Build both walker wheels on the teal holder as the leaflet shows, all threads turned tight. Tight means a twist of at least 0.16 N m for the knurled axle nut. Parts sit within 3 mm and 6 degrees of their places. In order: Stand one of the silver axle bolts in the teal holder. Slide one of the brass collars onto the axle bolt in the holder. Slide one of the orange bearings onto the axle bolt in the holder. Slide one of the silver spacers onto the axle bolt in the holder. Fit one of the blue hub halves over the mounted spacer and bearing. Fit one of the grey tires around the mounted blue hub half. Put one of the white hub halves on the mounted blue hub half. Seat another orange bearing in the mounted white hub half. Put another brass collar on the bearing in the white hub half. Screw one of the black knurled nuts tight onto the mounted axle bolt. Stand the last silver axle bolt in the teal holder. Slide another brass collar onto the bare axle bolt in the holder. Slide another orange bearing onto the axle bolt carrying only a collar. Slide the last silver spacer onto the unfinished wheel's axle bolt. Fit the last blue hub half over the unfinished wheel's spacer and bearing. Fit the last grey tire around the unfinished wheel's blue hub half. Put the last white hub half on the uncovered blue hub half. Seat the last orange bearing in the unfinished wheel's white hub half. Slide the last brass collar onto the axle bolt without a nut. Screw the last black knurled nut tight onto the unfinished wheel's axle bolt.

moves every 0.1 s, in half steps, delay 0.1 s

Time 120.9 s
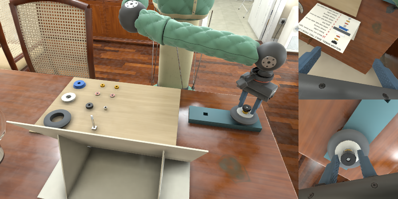C539 R595624393500600500421499562039e487559459 L560516368465590472594533489110e670513458

R498496501500392500500
R498496501500390500500
R499496502500390500500
R499496502499390498500
R499496502499388498500
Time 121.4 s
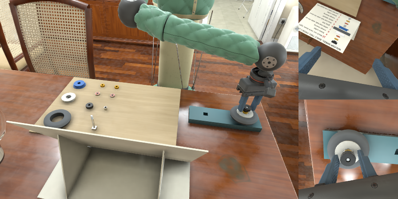C539 R595624393500600500407500464039e487554458 L560517368465590472594533489110e670513458

R497496503500390500500
R499496502500392500500
R499496502500390500500
R499496502500390500500
R499496502500390500500
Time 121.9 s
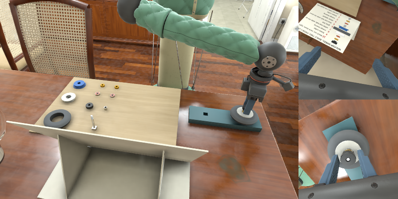C539 R595624393500600500494500400039e487550457 L560516368465590472594533489110e670513458

R499496502500390500500
R499498502500390500500
R499496502500390500500
R499496502500390500500
R499496502500392500500
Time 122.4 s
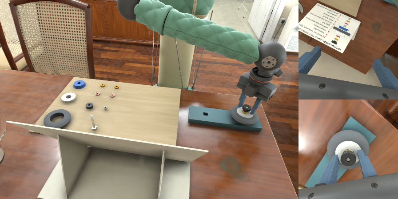C539 R595624393500600500577500437039e487546456 L560516368465590472594533489110e670513458

R499496502500390500500
R499496502500388500500
R499496502500388500500
R499496502501392502500
R499496502501408502500
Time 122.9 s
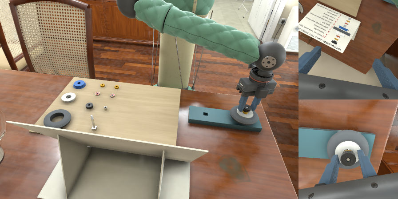C539 R595624393500600500594500534039e487544456 L560516368465590472594533489110e670513458

R499496502500430500500
R499496502500462500500
R497496503500486500500
hold
R498496501
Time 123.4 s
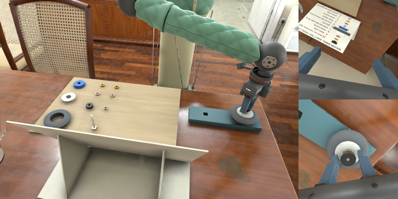C539 R595624393500600500577500563039e487543456 L560516368465590472594533489110e670513458

R499496502500502500481
R499496502
hold
hold
R499496502500504500500
R499496502500526500492
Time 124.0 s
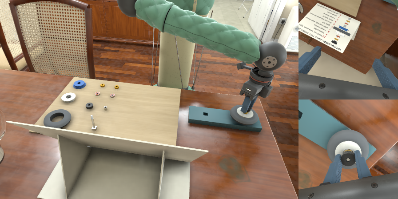C539 R595624393499600500578500563027e487543456 L560516368465590472594533489110e670513458

R499496502499556498500
R499496502499584498500
R499496502500602500500
R499496502500608500500
R499498502498610501500e514528504
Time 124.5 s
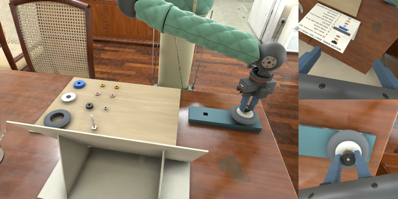C539 R595624393500600500600500499027e487545456 L560516368465590472594533489110e670513458

R499498502498610501500
R499498502499612498500
R498496501499610498500
R498496501500610500500
R499496502498610501500
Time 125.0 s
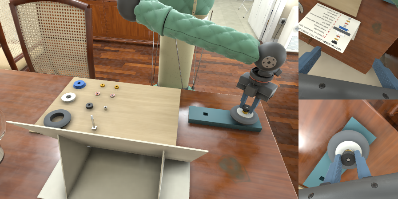C539 R595624393500600501550501413027e487549457 L560516368465590472594533489110e670513458

R499496502498610501500
R496498501498612501500
R496498501498610501500
R496496501498610501500
R496496501498610501500
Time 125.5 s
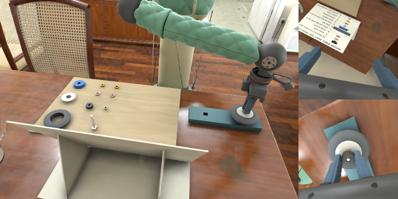C539 R595624393500600500450500413027e487552457 L561516368465590472594533489110e670513458

R497498503498610501500
R497498503500608500500
R497496503500610500500
R499496502501612502500
R499496502501612502500
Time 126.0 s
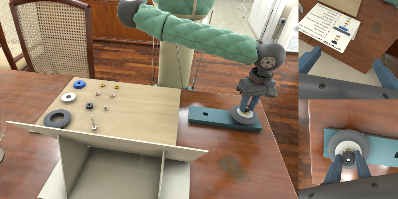C539 R595624393501600500401501511027e486556458 L560517368465590472594533489110e670513458

R499498502501608502500
R497498503500610500500
R497496503500610500500
R497496503500610500500
R499498502501608502500
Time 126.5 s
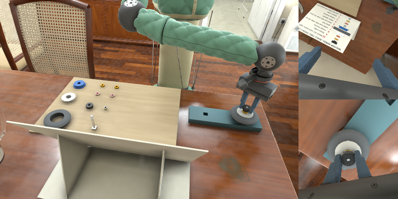C539 R595624393500600500449500586027e487561460 L560516368465590472594533489110e670513458

R499498502501592502500e525528507
R499496502500570500512
R499496502500540500500
R499498502500514500500
hold
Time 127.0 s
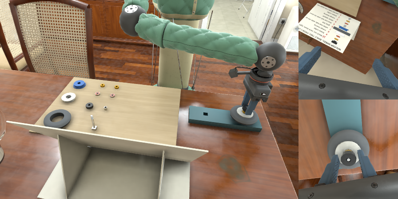C539 R595624393500600500511500599039e488564461 L560516368465590472594533489110e670513458

R499496502500494500500
R499494502500472500500
R499496502500446500500
R499496502500418500500
R499496502500400500500
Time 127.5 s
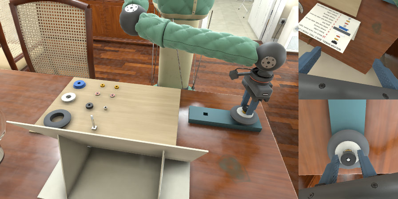C539 R595625393499600500473500596039e487562460 L560516368465590472594533489110e670513458

R499496502499390498500
R499496502499388498500
R499496502500390500500
R498496501500388500500
R499496502500388500500
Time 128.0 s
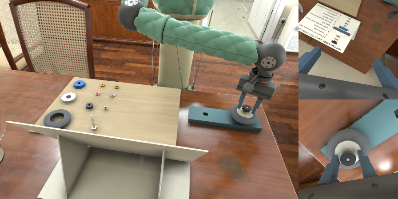C539 R595624393500600500403500526039e487556459 L560516368465590472594533489110e670513458

R497496503500388500500
R499496502500392500500
R498496501500392500500
R499496502500390500500
R499496502500390500500
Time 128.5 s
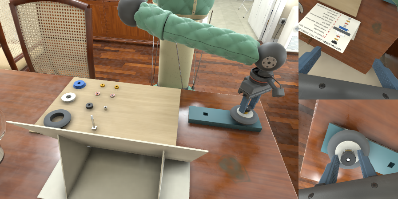C539 R595625393499600500429500429039e487552457 L560516368465590472594533489110e670513458

R499496502500390500500
R499496502500388500500
R499496502502388499500
R497496503502390499500
R499496502500388500500
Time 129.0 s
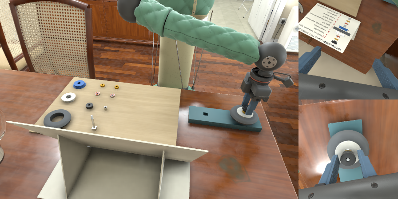C539 R595625393499600500526500403039e487548457 L560516368465590472594533489110e670513458

R499496502499390498500
R499496502500390500500
R496496501500390500500
R499496502500390500500
R499496502500390500500
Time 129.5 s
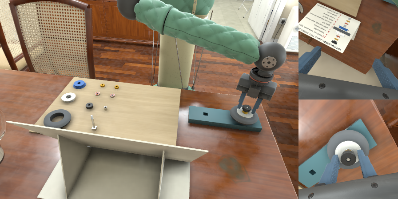C539 R595624393500600500596500473039e487545456 L560516368465590472594533489110e670513458

R499496502500388500500
R499496502500392500500
R499496502500406500500
R499496502500430500500
R499496502500462500500
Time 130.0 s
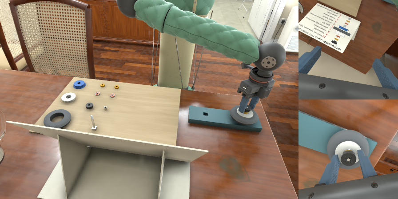C539 R595624393500600500584500554039e487544456 L560516368465590472594533489110e670513458

hold
R499496502500498500500
hold
hold
R499496502500500500478
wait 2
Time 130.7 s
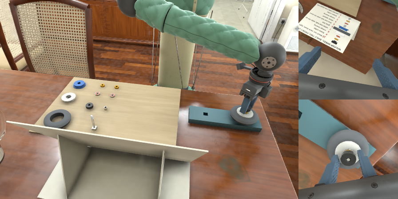C539 R595624393500600500578500563039e487543456 L560516368465590472594533489110e670513458

hold
hold
hold
R499498502500506500500
R499498502500530500500
R499498502500558500500
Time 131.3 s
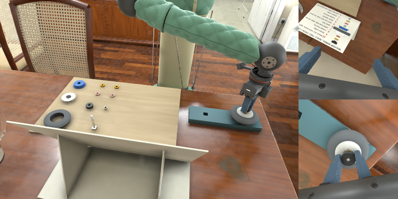C539 R595624393500600500583500555028e487544456 L560516368465590472594533489110e670513458

R499498502500584500500
R499498502500602500500
R499498502500610500500
R499498502498612501500
R499498502498612501500
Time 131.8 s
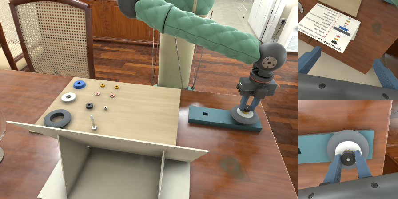C539 R595624393499600500594501467028e487545456 L560516368465590472594533489110e670513458

R499498502499610498500e512530505
R499498502499610498500
R499498502500612500500
R499498502500610500500
R499498502498610501500
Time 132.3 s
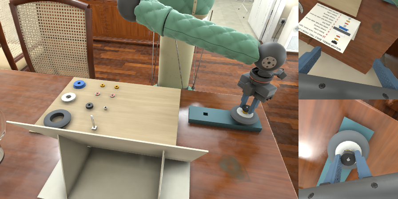C539 R595624393500600500519500402028e487549457 L560517368465590472594533489110e670513458

R497498503498610501500
R497498503500610500500
R498498501500610500500
R498498501500608500500
R499498502498594501500
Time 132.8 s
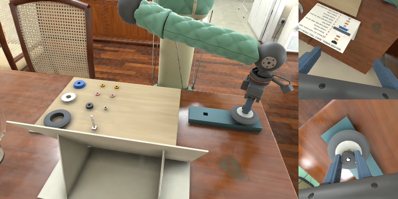C539 R595624393500600501432500427028e487552458 L560516368465590472594533489110e670513458

R499498502498574501500
R499498502500544500500
hold
hold
R497498503500502500513
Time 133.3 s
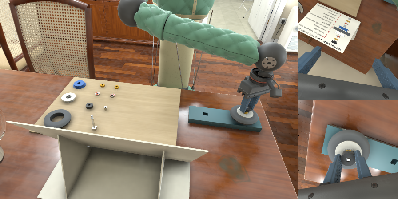C539 R595625393500600500407500463028e487553458 L560516368465590472594533489110e670513458

hold
hold
hold
R499496502498494501500
R499494502498462501500
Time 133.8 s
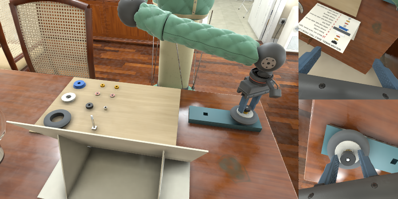C539 R595625393500600500409499458041e487553458 L560517368465590472594533489110e670513458

R499494502500426500500
R498496501502404499500
R498496501500394500500
R499496502500398500500
R499492502500410500500
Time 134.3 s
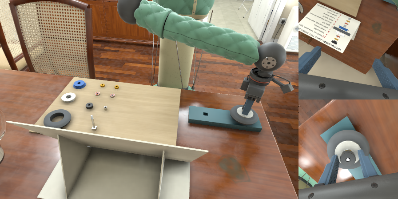C539 R595625393499600500468500405041e487550457 L560516368465590472594533489110e670513458

R492474502500446500500
R482458501500480500487
R449454498499490498500
R417460495499486498500
R398470492502478499500
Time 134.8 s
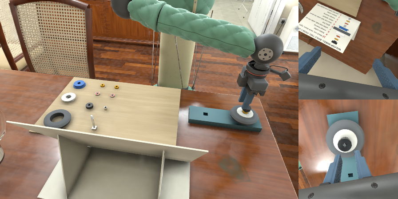C539 R585616392500600499498499400028e476544457 L560516368465590472594533489110e670513458

R394478493502472499500
R396484493500468500500
R400486493500468500500
R400488493501468502500
R396490493501468502500
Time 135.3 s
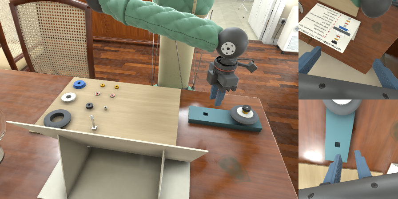C539 R554612389500600499530500405028e454541462 L561516368465590472594533489110e671513458

R394490493500468500500
R396492495502470499500
R396494493502468499500
R398494492500468500500
R394496493500468500500
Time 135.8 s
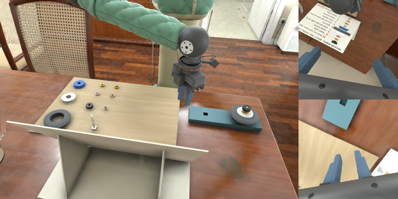C539 R528611387500600500555500416028e433538470 L560516368465590472594533489110e671513458

R396496495500468500500
R398498492500468500500
R398498492501468502500
R398500494501468502500
R396500493500468500500
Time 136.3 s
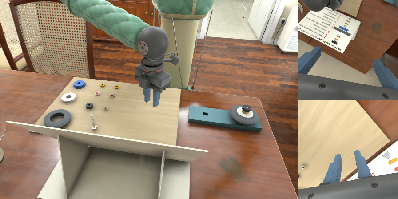C539 R497611384500600500580500439028e417537480 L560516368465590472594533489110e670513458

R398502492500468500500
R398504492500468500500
R400508493500468500500
R398510492499468502500
R402514493499468502500
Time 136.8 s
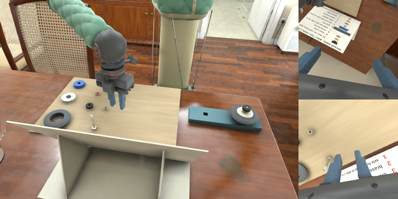C539 R472614382500600500593500463028e406538489 L560516368465590472594533489110e670513458

R405518494500468500500
R424520497500476500500
R445518497500482500500
R473510500
R492500500
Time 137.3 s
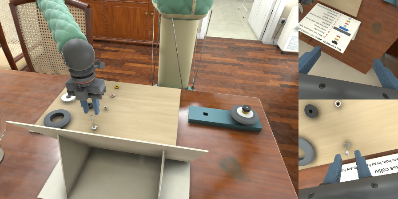C539 R453619380501600500599499483028e401540494 L560516368466590472594533489110e671513458

R502496501499500502500
Re518500482
hold
R502494501
hold
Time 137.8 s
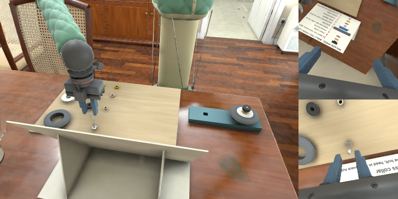C539 R453619380500600500599500483028e401538494 L560516368465590472594533489110e670513458

hold
R505494503
R507494502
hold
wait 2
R500510500
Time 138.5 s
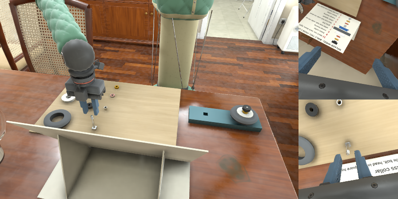C539 R454619380500600500599500483028e401538494 L560516368465590472594533489110e670513458

R500524500
R502530499
R501528502
R501518502
R501508502
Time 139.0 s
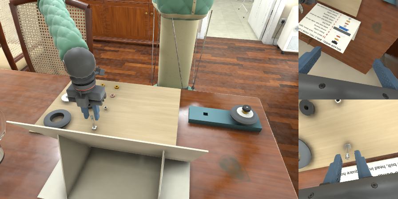C539 R453626380500600500599500483028e402542493 L560517368465590472594533489110e670513458

hold
hold
R502496501500500500472
hold
hold
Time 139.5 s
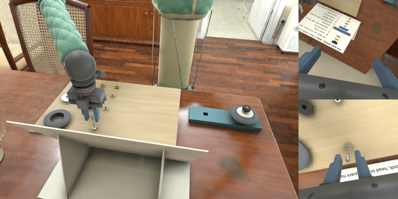C539 R453627380500600500599500483015e402542493 L560516368465590472594533489110e670513458

hold
R503492503
R514476506
R529458508
R557452511
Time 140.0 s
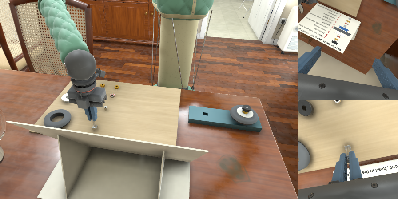C539 R456623380500600500599500483006e402540493 L560516368466590472594533489110e671513458

R584458515
R599466519
R601472519
R601478519
R601482519
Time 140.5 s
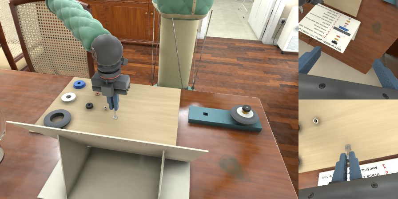C539 R478615384499600500599500483006e408538487 L560516368465590472594533489110e670513458

R604486520e554502457
R604488520
R606490519
R606492521
R606494519
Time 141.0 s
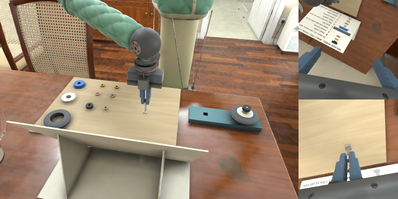C539 R509613389500600500599500483006e420538478 L560516368465590472594533489110e670513458

R601498519
R600500521
R602502521
R602504521
R602508521
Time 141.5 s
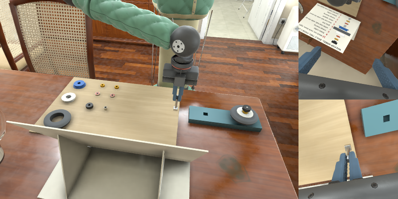C539 R535614394500600500599500483006e436540469 L560516368465590472594533489110e670513458

R600514521
R597518520499500498500e581522470
R577522515e572520475
R551522510
R527514507
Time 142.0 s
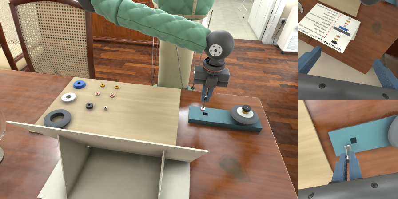C539 R559619398500600500599500483006e453544463 L561517368465590472594533489110e670513458

hold
R497496503
hold
hold
hold
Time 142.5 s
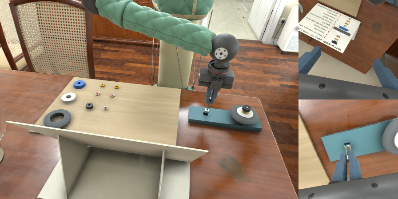C539 R561621398500600500599500483006e453544463 L560516368465590472594533489110e670513458

hold
R496498501
R494498502
hold
hold
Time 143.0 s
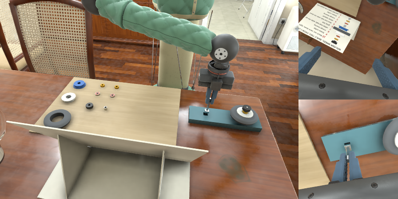C539 R560621398500600500599500483006e453544463 L560517368465590472594533489110e670513458

hold
R499504502
R499512502
R497514503
R497512503
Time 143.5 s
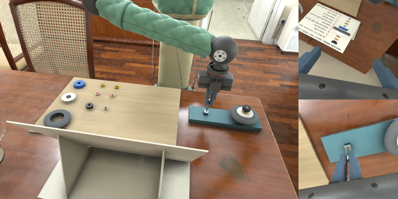C539 R560623398500600500599500483006e453545463 L560516368465590472594533489110e670513458

R499512502
R499510502
R499506502
hold
hold
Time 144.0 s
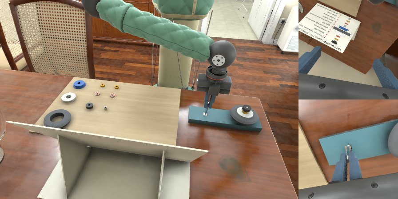C539 R560626398500600500599500483006e453547463 L560516368465590472594533489110e670513458

R499496502500500500517
hold
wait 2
R499494502
R497474503
R489452505500500500511
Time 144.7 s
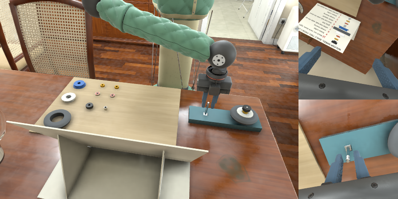C539 R560626398500600500599500483023e453546463 L560517368465590472594533489110e670513458

R460450520
R428464538
R409478545
R405488546
R406498548
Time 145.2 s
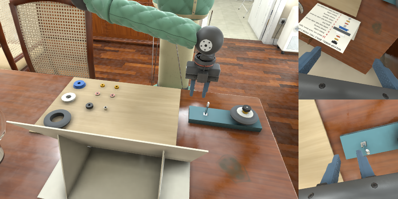C539 R545616406500600500599500483034e434541470 L560516368465590472594533489110e670513458

R408502548
R406504548
R406506548
R408508547
R408510547
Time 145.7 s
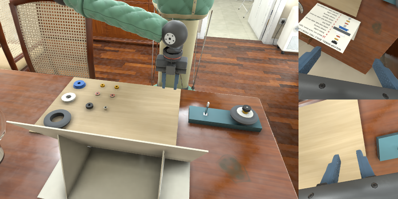C539 R519618418500600500599500483034e410541486 L560516368465590472594533489110e670513458

R406514548e434500559
R409516547e441498556
R409516547
R411516546
R409520547
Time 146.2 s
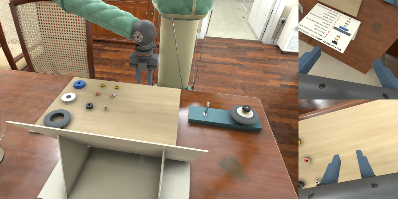C539 R494622431500600500599500483034e391540505 L560516368465590472594533489110e670513458

R411524546
R415526543
R419530542
R435532533e475502543
R455528525
